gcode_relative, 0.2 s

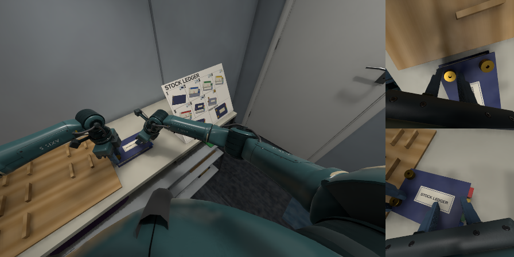R 570 143 42, 33 56 -76, 86 -50 0, 44. L 481 238 43, -1 1 -100, 100 -3 -1, 32. Base. Camera 109 -17 522, 70 -15 -70, -21 -98 0

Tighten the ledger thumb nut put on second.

T2 G91 G1 X0.5 Y-0.2 Z0.4 A-0.4 B-0.5 C23.5 S31.7
